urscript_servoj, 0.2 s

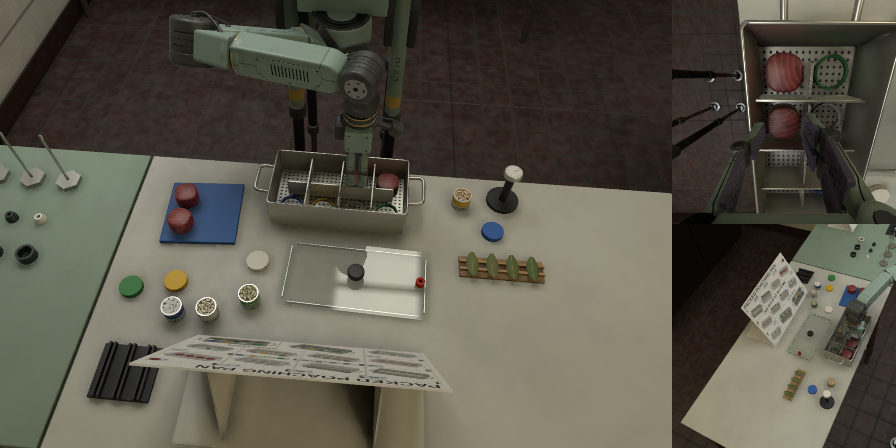R joints 61 111 -66 132 -59 93 -14, 529 65 77, 0 0 -100, 100 0 0, 48. Torso joints 608. Base. Camera 1271 95 933, -57 -6 -82, -10 99 0
servoj([1.0729, 1.9294, -1.1452, 2.3073, -1.0231, 1.6191, -0.2410])
rq_move(154)
set_torso([0.608])
set_base([0.000, 0.000, 0.0000])

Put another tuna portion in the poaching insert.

servoj([1.0810, 1.9465, -1.1010, 2.2759, -0.9824, 1.6514, -0.2482])
rq_move(130)
set_base([0.000, 0.000, -0.0001])
